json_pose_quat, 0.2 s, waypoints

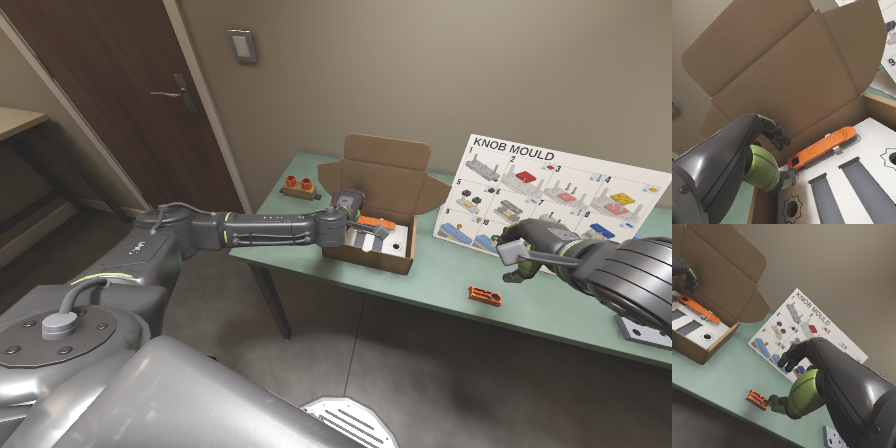R 450 -148 1041, 18 3 -98, 97 14 19, 44, tips 15 17 125, 24 76 126, 7 76 126, -10 41 66, -22 39 59. L 570 181 909, 43 1 -90, -89 -15 -43, 36, tips 15 -21 124, 24 -72 126, 6 -72 125, -10 -40 66, -22 -39 59. Base. Head 24 48. Camera 95 32 1422, 61 27 -75, 41 -91 0
{"right": {"position": [0.450, -0.148, 1.041], "rotation": [0.060, 0.651, 0.753, 0.071], "gripper": 0.044, "thumb": [0.015, 0.017, 0.125], "index": [0.024, 0.076, 0.126], "middle": [0.007, 0.076, 0.126], "ring": [-0.010, 0.041, 0.066], "little": [-0.022, 0.039, 0.059]}, "left": {"position": [0.570, 0.181, 0.909], "rotation": [0.149, -0.741, 0.634, -0.165], "gripper": 0.036, "thumb": [0.015, -0.021, 0.124], "index": [0.024, -0.072, 0.126], "middle": [0.006, -0.072, 0.125], "ring": [-0.010, -0.040, 0.066], "little": [-0.022, -0.039, 0.059]}, "base": [0.000, 0.000, 0.000], "head": [0.418, 0.839]}

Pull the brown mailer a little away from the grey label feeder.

{"right": {"position": [0.450, -0.149, 1.041], "rotation": [0.056, 0.652, 0.753, 0.071], "little": [-0.021, 0.039, 0.059]}, "left": {"position": [0.538, 0.164, 0.952], "rotation": [0.122, -0.747, 0.641, -0.132], "gripper": 0.030, "thumb": [0.015, -0.025, 0.124], "index": [0.024, -0.070, 0.125], "middle": [0.006, -0.071, 0.125], "ring": [-0.010, -0.041, 0.066], "little": [-0.021, -0.039, 0.059]}, "head": [0.417, 0.839]}
